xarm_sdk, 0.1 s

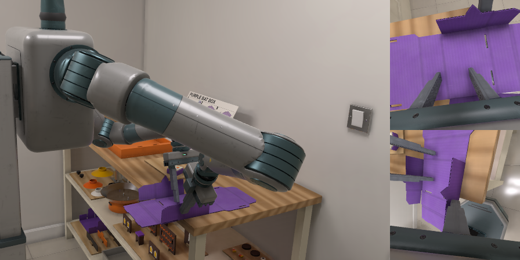R 417 -106 906, 2 56 -83, -3 -83 -56, 0. L 506 24 878, -1 -34 -94, -100 4 0, 69. Base. Camera -224 -1116 1482, 53 81 -25, 84 -54 6
right.set_servo_cartesian([416.9, -106.1, 905.8, -145.9, 0.0, -1.9])
right.set_gripper_position(0)
left.set_servo_cartesian([505.8, 24.5, 877.8, -180.0, -19.8, -92.1])
left.set_gripper_position(460)
base.move(0.0, 0.0, 0.0)

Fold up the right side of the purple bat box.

right.set_servo_cartesian([425.2, -83.5, 901.3, -150.7, -0.1, -1.9])
left.set_servo_cartesian([505.4, 24.6, 869.6, -180.0, -19.7, -91.9])
left.set_gripper_position(466)
base.move(0.1, -0.1, 0.0)
